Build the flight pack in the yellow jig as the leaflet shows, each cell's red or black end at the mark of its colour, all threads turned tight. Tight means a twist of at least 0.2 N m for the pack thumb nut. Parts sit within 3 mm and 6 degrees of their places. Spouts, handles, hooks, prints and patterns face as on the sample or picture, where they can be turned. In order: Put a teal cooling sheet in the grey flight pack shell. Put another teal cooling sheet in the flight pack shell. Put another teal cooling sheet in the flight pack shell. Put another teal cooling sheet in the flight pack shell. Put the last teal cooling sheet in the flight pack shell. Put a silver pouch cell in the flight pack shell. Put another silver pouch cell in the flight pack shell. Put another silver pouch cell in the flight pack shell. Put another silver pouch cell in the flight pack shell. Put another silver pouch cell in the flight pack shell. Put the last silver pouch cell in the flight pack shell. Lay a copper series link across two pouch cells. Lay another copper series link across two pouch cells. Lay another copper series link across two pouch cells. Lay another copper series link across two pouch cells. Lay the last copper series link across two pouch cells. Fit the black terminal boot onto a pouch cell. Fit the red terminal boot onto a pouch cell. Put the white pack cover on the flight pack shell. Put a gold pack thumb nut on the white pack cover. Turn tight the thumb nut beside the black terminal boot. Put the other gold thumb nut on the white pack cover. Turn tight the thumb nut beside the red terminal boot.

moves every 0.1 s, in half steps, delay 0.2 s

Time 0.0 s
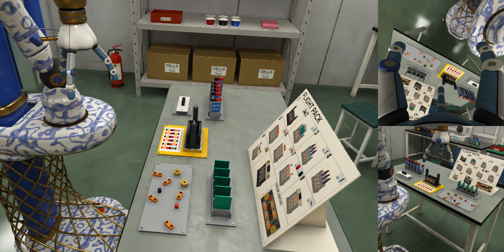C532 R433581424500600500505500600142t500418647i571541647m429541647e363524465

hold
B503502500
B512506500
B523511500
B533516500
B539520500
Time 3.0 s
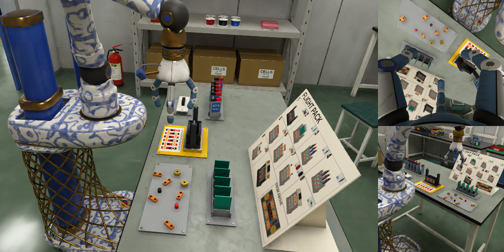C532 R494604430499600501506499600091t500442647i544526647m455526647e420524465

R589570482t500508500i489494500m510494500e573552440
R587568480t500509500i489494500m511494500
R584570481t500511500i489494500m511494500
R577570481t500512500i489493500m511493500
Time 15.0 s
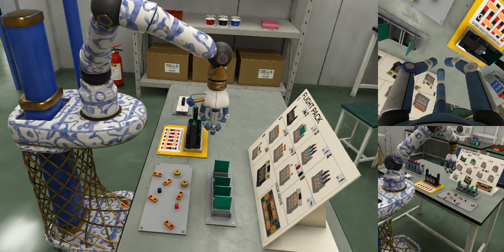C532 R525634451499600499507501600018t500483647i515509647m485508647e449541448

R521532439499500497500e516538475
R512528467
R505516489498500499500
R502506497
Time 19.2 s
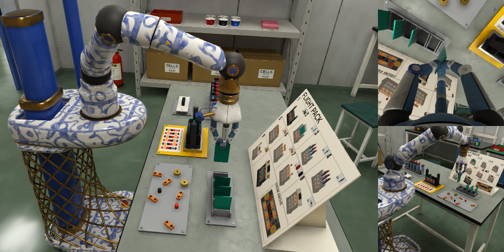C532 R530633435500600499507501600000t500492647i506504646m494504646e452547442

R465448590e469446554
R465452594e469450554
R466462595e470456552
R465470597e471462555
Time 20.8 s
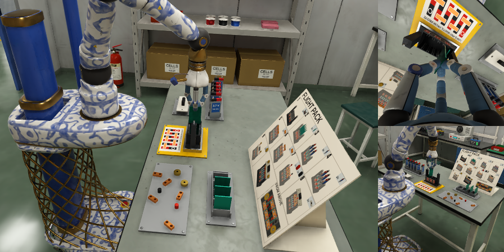C532 R510632489500600499507501600000t500491647i506504646m494504646e444527467

R500500500
hold
R502502501497500501500
R502508501
R501512503
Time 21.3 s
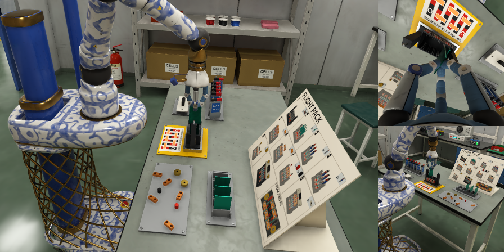C532 R510632489500600499507501600000t500491647i506504646m494504646e444527467

R500514500
R500514500
hold
hold
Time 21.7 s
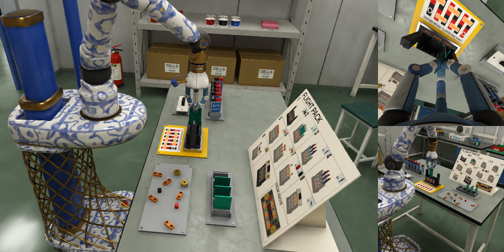C532 R510635490500600497507503600000t500491647i506504646m494504646e446528467

hold
Rt500519488i486485487m513485488
R500504500
R500520500
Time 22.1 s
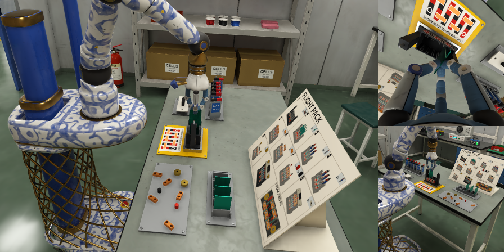C532 R510636490500600497507503600000t500491647i506504646m494504646e446528467

R500540500t500518490i481489486m519489486
R500550500
R500546500
R500532500
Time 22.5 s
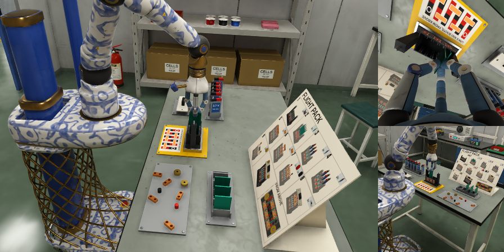C532 R510640490500600497507503600000t500491647i506503646m494503646e449530465

R500518500t500513493i486491490m514491490
R498508499t500505498i495497497m505497497
Rt500499500i501500500m499500500
Rt500499500i501500500m499500500
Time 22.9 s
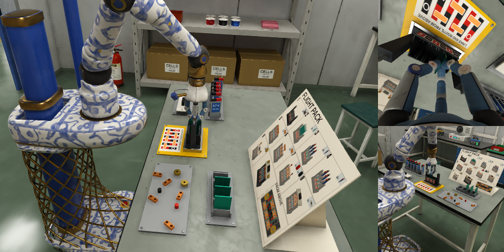C532 R510648490500600497507503600000t500491647i505504646m494504646e453533463

Rt500498500i501501500m499500500
Rt500498499i502501499m498501499
Rt500495499i506503500m495502500
Ri507503500m494503500
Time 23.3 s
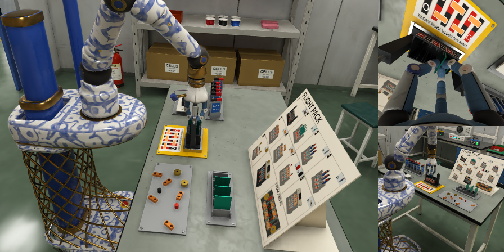C532 R510648490500600497507503600003t500489648i507505647m493505647e453533463

Rt500497500i508503501m493503501
Ri507503501m494503501
Rm495502501
Ri504502501
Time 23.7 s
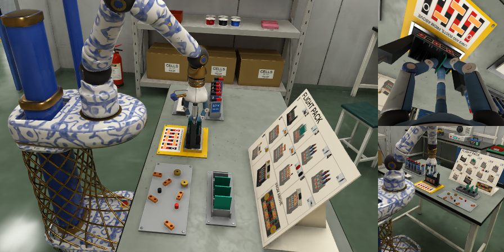C532 R510648490500600497507503600013t500484647i512507646m488507646e453533463

Ri503502501
Ri502502501
hold
R502498501m499501501
R502482501i501502502
R501462498t500499500i501503502m499502501e477482514
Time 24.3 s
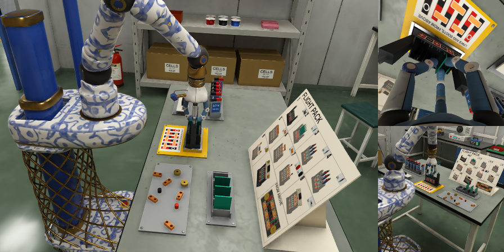C532 R510648490500600497507503600018t500484647i515508646m485508646e453533463

R502440487i500501501m500501500
R506428468i498499499m501500499
R515434441
R521450416
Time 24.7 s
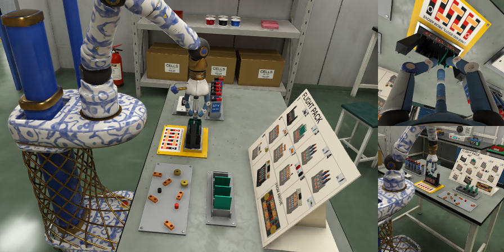C532 R510639488500600497507503600020t500483647i517510648m484509647e449530465

R523470403e488510468
R525482397e498518463
R526492398500498500500e504524457
R526498398e508530455
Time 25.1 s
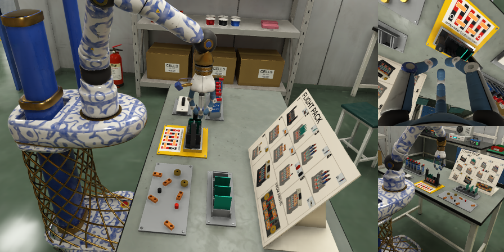C532 R515629470500600498507502600018t500483647i515509647m485509646e443530461

R527504396500500500500e512534456
R526508398
R526514398
R525518397
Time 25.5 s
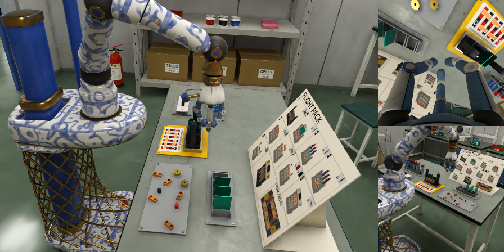C532 R521629449499600499507501600018t500483647i515509647m485509646e444536451

R525522399500500500500
R526526402e527552463
R524532408e530550469
R521536420
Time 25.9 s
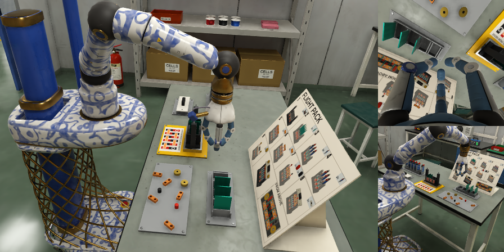C532 R526633428499600500507500600018t500483647i515509647m485509646e448546441

R515534445e516546475
R508528469e505538477
R505516489
hold
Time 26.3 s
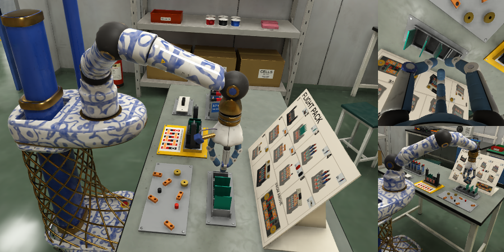C532 R529640414498600500507500600018t500483647i515509647m485509646e454557435

hold
hold
R500504500500502500500
R501514498
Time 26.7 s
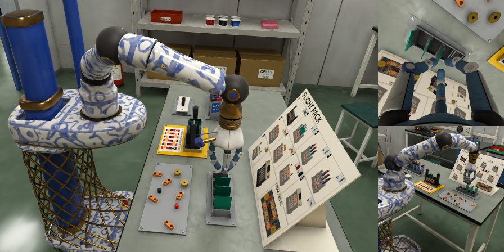C532 R530642412499600499507501600018t500483647i515509647m485509646e454560433

R501530498500502500500
R500540500
R500532500
R500518500
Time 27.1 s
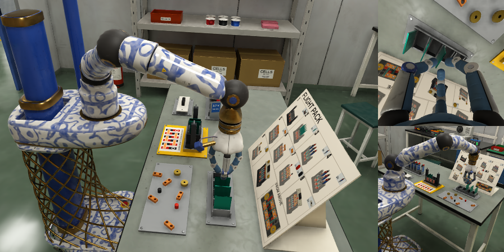C532 R530646412499600499508501600018t500483647i515509647m485509646e454561432

hold
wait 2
Rt500506500i495497500m504498501
hold
Rt500506500m504497500
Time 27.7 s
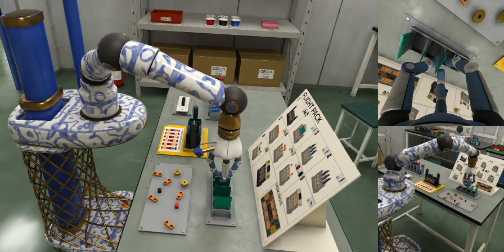C532 R530650412499600499508501600018t500483647i515509647m485509646e455563431

Rt500506499i495497499m506497499
R500500500t500506500i495497500m506497500
Rt500501500m505497500
Ri500499499m505496499
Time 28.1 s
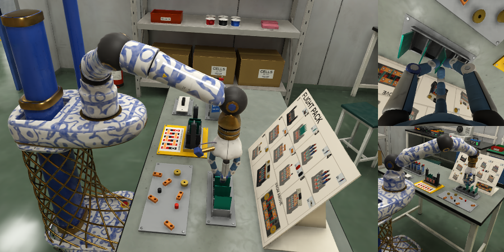C532 R530650412499600499508501600007t500489647i510506647m489506647e455563431

Rt500506497i495496497m505496497
Rt500513493i488492492m511492492
Rt500519490i482488487m517489487
R500496500t500519489i481487486m518487485
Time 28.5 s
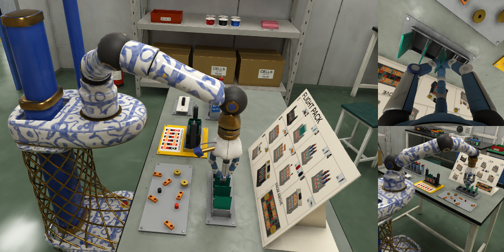C532 R530650412499600499508501600002t500490647i508505647m493505647e455563431

R500492500
R500482500t500517490m517487487
R499468502
R499458502
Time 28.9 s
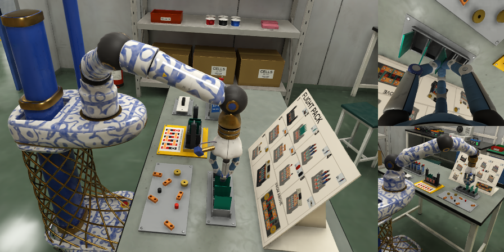C532 R530649412499600499508501600000t500492647i506505646m495505646e455563431

R500456500
R500466500
R500482500
Ri483487487m516487487
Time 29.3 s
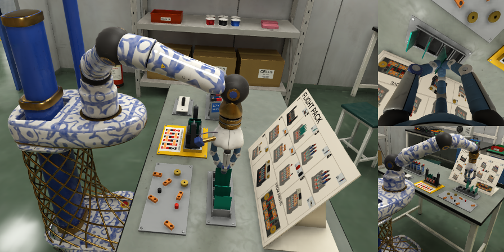C532 R530640412499600499508501600000t500492647i506505646m495505646e454560433

R500500500
hold
R498492506
R496476514
R491458532
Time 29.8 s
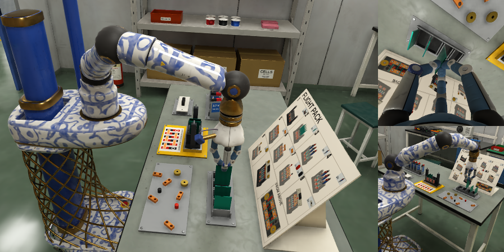C532 R530639412499600499508501600000t500492647i506505646m495505646e453559433

R484446557i484486487m516486487
R478442577e473438535
R476444587e471436541
R475446593e472442544
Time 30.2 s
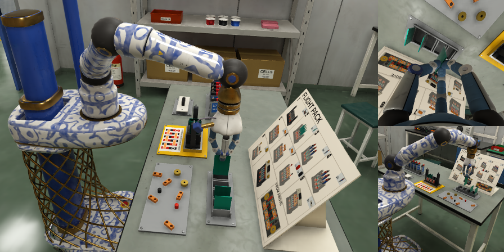C532 R528632419499600499508501600000t500492647i506505646m495505646e450553436

R473450597e470448545
R471456598e473450549
R472460601
R474466602
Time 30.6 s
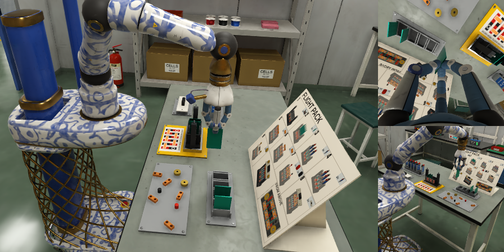C532 R523620437499600499508501600000t500492647i506504646m495505646e444540445

R473472604
R471482606t500518489i485485487m515486487
R470494607501498503500e485468555
R472512601e494474549
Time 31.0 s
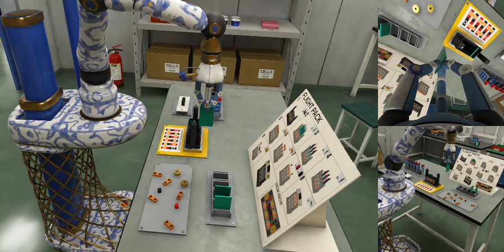C532 R517613458500600498508502600000t500492647i506504646m495505646e438531456

R475538593e504486534
R480562571e516498513
R490578541e529512493
R496576517e532516480
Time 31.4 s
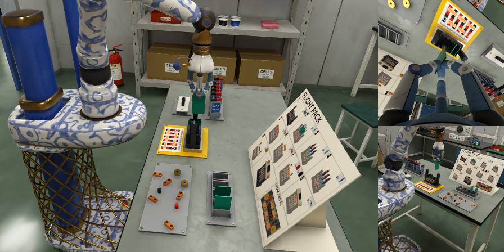C532 R512614477499600498507502600000t500492647i506504646m495504646e436526466

R499558504e525516483
R499534502i485485488m514485488
hold
hold
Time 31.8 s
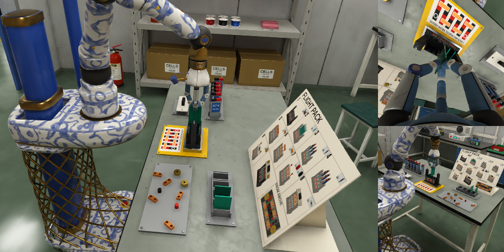C532 R510631485498600499507502600000t500492647i506504646m495504646e443528464

hold
hold
R502502501500502500500
R501504503
R501508503
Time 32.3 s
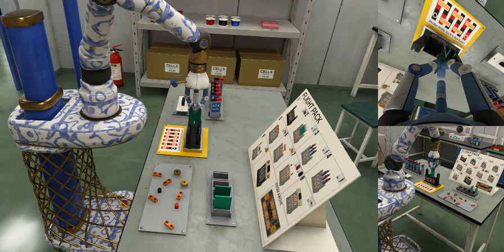C532 R510632485499600499507501600000t500491647i506504646m494504646e443529463

R499510502498500499500
R500514500i486485488m514486488
R502512501
R500508500
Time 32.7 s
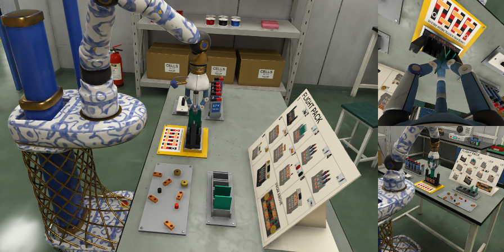C532 R510634485498600498508502600000t500491647i506504646m494504646e444529463

hold
hold
Rt500519489i487485489m513485489
R500504500
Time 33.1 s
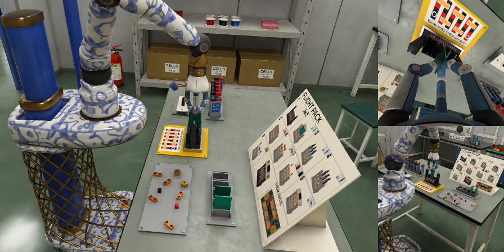C532 R510636486499600498508502600000t500491647i506504646m494504646e445530463

R500520500
R500538500
R501548498
R500548500
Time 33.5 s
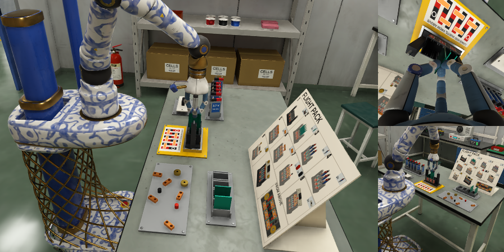C532 R510639486499600498508502600000t500491647i506504646m494504646e446530462

R500534500
R500518500500500500500t500515491i489490492m511490492
R500506500t500505498i497496498m503496498
R500502500t500499500i501500500m499500500
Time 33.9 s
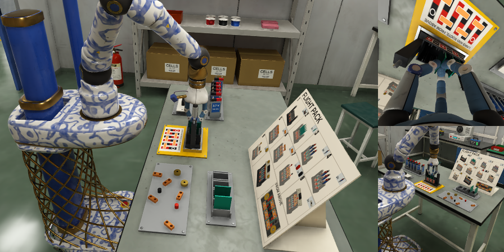C532 R510647486499600498508502600000t500491647i506504646m494504646e451534460

Rt500499500i501500500m499500500
Rt500499499i502501499m498501499
Rt500498499m498501499
Rt500495500i505503500m494503500
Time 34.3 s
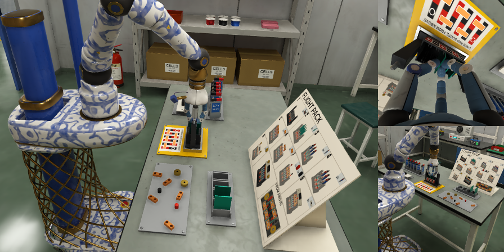C532 R510648486499600498508502600003t500489648i507505646m493505647e452535459

Rt500495499i507503500m493503500
Rt500497500i507503501m493503501
Ri507503502m494503501
hold
